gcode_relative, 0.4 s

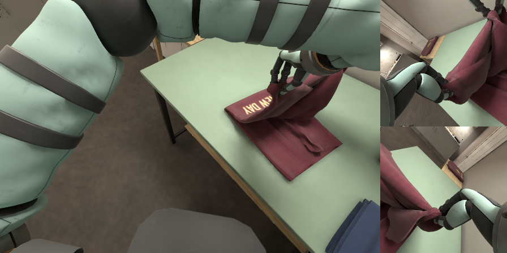R 598 -312 222, 0 0 -100, 80 60 0, 2, tips 13 22 104, 18 36 103, 4 37 105. L 471 -143 223, 1 0 -100, -95 -32 -1, 0, tips 13 -23 104, 17 -36 103, 4 -36 104. Base. Camera 181 10 477, 52 11 -85, 15 -99 -4

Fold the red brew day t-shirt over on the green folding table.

T1 G91 G1 X0.0 Y0.0 Z0.0 A0.0 B0.0 C0.0 S0.3
T2 G91 G1 X0.0 Y0.0 Z0.0 A0.0 B0.0 C0.0 S0.0
